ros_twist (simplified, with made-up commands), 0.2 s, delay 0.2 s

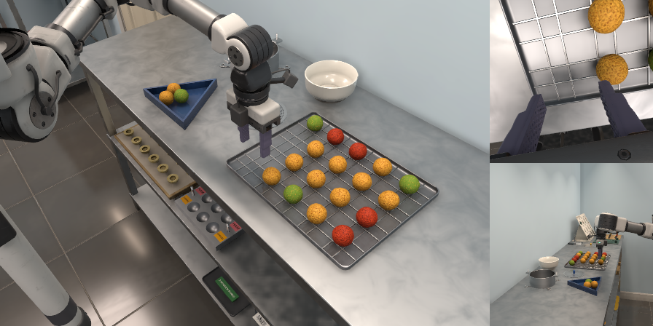R 585 -207 925, 1 1 -100, -13 -99 -1, 57. Base. Camera 116 -661 1495, 50 52 -69, 68 -73 -6

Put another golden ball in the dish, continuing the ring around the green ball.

twist: {linear: {x: -0.004, y: -0.057, z: -0.043}, angular: {x: 0.00, y: 0.00, z: 0.00}}
gripper: {position: 0.057}
cmd_vel: {linear: {x: 0.000, y: 0.000}, angular: {z: 0.00}}
